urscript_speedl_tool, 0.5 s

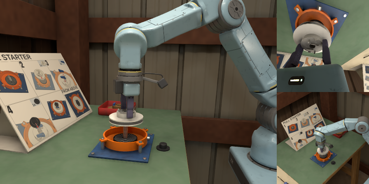R -21 166 575, 0 100 0, 33 0 -95, 55. Base. Camera 275, 0 18 98, 100 -3 0

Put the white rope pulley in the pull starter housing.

speedl(in_tool([0.000, -0.004, 0.058, 0.00, 0.00, 0.00]), a=5)
rq_move(94)
set_base([0.000, 0.000, 0.000])
